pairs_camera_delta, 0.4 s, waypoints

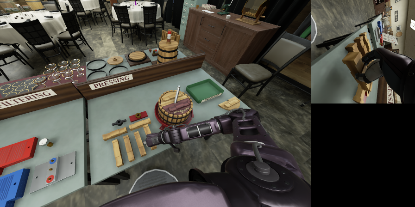R -29 214 612, -20 17 96, -92 31 -24, 26, tips 14 18 104, 20 57 105, 6 57 105, -8 36 47, -18 35 43. Base. Head -14 52. Camera 1446, 0 -62 -78

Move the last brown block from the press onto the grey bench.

position x=+0 y=+24 z=+31 rotation rx=+0.0 ry=+0.0 rz=+0.0 grip=-15 thumb thumb_x=+1 thumb_y=+24 thumb_z=-8 index index_x=-1 index_y=-12 index_z=-3 middle middle_x=-1 middle_y=-12 middle_z=-4 ring ring_x=+0 ring_y=+0 ring_z=+0 little little_x=+0 little_y=+0 little_z=+0 | base forward=+0 left=+0 turn_left=+0.0
